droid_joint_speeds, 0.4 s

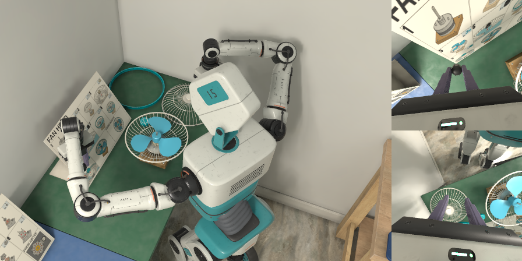R joints 139 40 -111 105 128 -94 57, 388 -180 233, 0 0 -100, -4 100 0, 52. L joints 115 72 -97 95 -81 106 30, 427 432 151, 1 1 -100, 9 -100 -1, 34. Torso joints 303. Base. Camera -561 710 1622, 46 -41 -79, -62 -79 5

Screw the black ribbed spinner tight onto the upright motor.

[0.00, 0.00, 0.00, 0.00, 0.00, 0.00, 0.00, 0.59, 0.05, -0.28, 0.07, 0.40, 0.27, -0.04, 1.45, 1.00, -0.001, 0.000, 0.000, 0.000]
